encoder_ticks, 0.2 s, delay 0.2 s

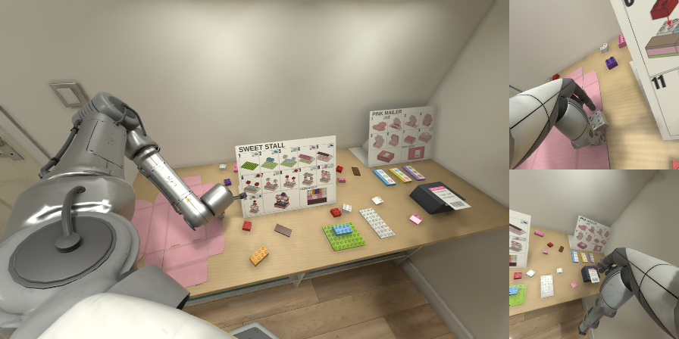R joints 66 75 -30 123 76 -97 58, 598 -312 435, 0 0 -100, 100 0 0, 104, tips 9 -10 133, 25 112 135, 7 113 135, -11 113 131. L joints 73 74 -126 140 27 -86 162, 431 382 25, 0 0 -100, -48 -87 0, 30, tips 13 -19 134, 16 -83 135, 6 -47 81, -11 -43 71. Torso joints 710. Base. Head 29 41. Camera 129 41 637, 66 36 -66, 48 -88 0
2797,2901,1711,3449,2916,949,2707,104,9,-10,133,25,112,135,7,113,135,-11,113,131,2883,2896,614,3638,2360,1070,3896,30,13,-19,134,16,-83,135,6,-47,81,-11,-43,71,710,0,0,2048,2376,2517

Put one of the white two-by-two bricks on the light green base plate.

2797,2901,1710,3449,2916,949,2707,104,9,-10,133,25,112,135,7,113,135,-11,113,131,2883,2895,613,3638,2360,1070,3896,23,14,-24,134,16,-78,135,6,-47,81,-11,-43,71,710,0,0,2048,2376,2517
